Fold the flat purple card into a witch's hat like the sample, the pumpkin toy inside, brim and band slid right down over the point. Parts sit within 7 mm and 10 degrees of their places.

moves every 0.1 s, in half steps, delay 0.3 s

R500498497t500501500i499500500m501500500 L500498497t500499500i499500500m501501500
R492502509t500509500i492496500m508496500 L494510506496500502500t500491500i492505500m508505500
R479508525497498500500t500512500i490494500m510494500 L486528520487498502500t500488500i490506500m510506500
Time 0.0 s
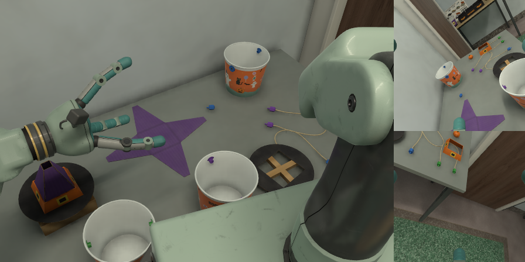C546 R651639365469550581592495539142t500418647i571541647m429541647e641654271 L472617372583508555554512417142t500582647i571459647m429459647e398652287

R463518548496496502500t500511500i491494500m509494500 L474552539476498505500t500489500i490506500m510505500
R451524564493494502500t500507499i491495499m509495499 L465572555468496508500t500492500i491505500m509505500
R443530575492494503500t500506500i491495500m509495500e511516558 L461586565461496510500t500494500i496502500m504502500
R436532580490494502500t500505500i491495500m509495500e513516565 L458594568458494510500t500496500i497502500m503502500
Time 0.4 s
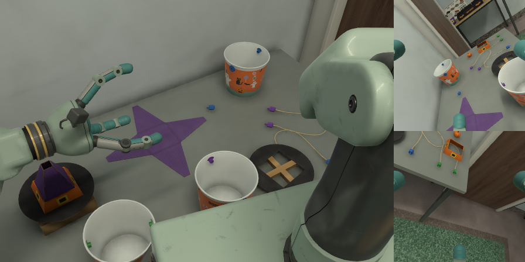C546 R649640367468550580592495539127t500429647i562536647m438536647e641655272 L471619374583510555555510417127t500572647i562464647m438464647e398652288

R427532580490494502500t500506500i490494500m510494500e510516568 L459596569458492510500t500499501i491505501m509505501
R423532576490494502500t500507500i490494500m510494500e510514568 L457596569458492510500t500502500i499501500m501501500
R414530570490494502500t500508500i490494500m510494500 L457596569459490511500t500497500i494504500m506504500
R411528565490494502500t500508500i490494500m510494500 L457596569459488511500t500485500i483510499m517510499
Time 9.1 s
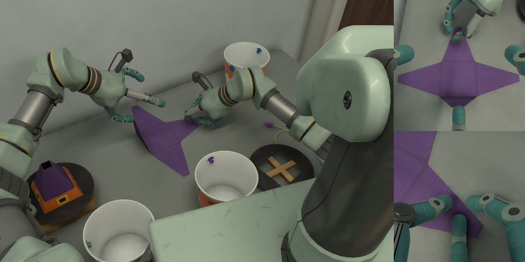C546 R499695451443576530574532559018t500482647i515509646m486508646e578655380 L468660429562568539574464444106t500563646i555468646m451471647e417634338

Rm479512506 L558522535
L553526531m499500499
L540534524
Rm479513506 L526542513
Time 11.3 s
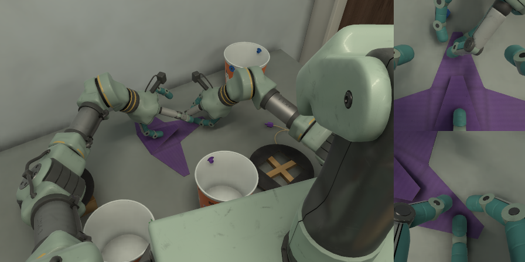C546 R498695451443576531574532559019t500482647i515509646m485509646e578655380 L484684439563567539574464444110t500563646i555468646m446470646e436642346

R540450478m482510504 Lm497496500
R549438472m489506502
R540446478m501499500 Lm497495500
Rm516490496
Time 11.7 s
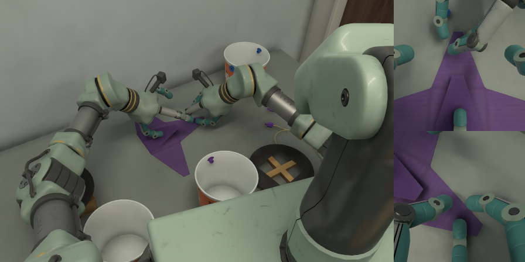C546 R499692450443577530574532559027t500482647i515509646m474515650e580654380 L484684439563568539574463444110t500563646i555468646m446470646e436642346

Rm519489495
Rm515491495 Lm497496500
R499496499
Lm496495500
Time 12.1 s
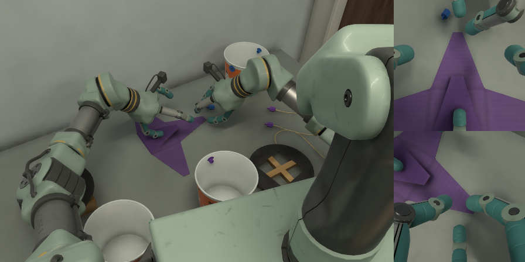C546 R506684447443577530575532558031t500482647i515509646m470518652e588653380 L484684439562568539575464444110t500563646i555468646m446469647e436642346

hold
hold
hold
Lm495495499
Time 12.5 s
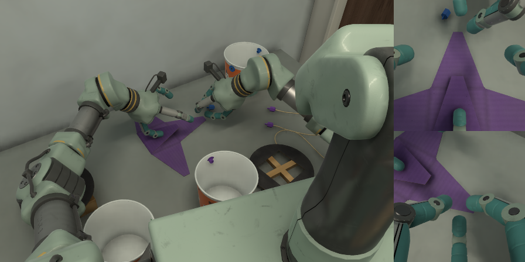C546 R506684447443577530574532559020t500482647i515509646m484509647e588653380 L484684439562568539575463444110t500563646i555468646m446469647e436642346

Lm495494499
L498498496
L491478492
L483454486
L467438477
L457436467m501502500
L444454460m503504500
L437466456
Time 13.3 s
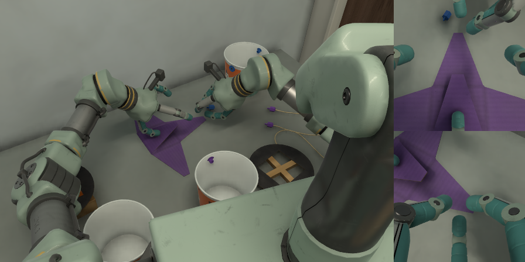C546 R506684447443577530574532559020t500482647i515509646m485509647e588653380 L482680438562567539575464444114t500563646i555468646m442464646e434642345

L424462450
L419452446
L438456458
L465472475
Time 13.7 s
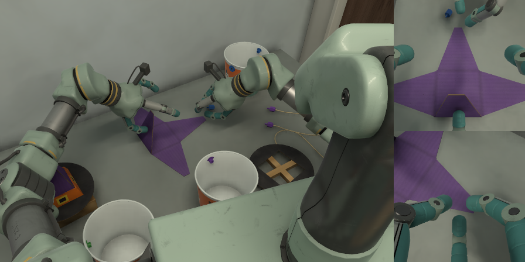C546 R506684447443577530574532559020t500482647i515509646m485509647e589653380 L475674433563567540575464444112t500563646i555468646m444467646e425640341

hold
hold
hold
hold
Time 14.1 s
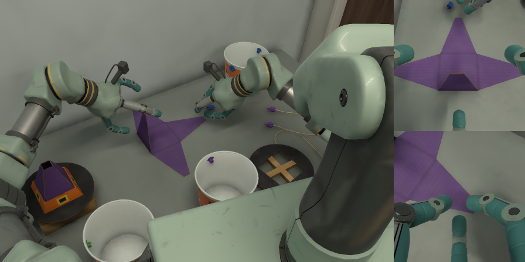C546 R506684447443577530574532559020t500482647i515509646m485509647e589653380 L464667426563567540574464444111t500563646i555468646m444467646e415637334

R500470497 L501470496e505492510
R500442497 L501440496
R501406499 L500402497
R503386497 L500384497
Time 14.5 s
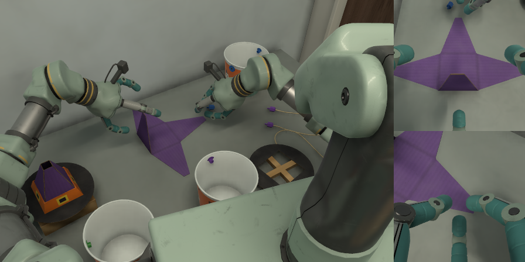C546 R506684447443577530574532559020t500482647i515509646m485509647e589653380 L464667427563567539574463444111t500563646i555468646m444467646e415637334

R503370497e500436538 L501382499
R501368496e495434537 L501400499
R501380499 L500434497
R501400499
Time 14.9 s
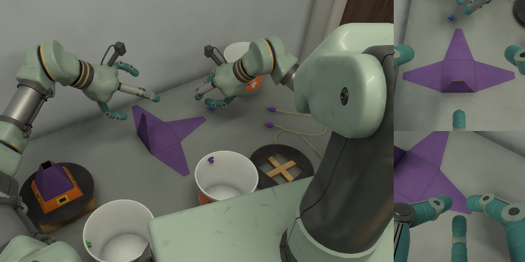C546 R506670447443577530574532559020t500482647i515509646m485509647e590647384 L464653427563567539574463444111t500563646i555468646m444467646e413632335

R501436499 L501486496
R500466497
hold
hold
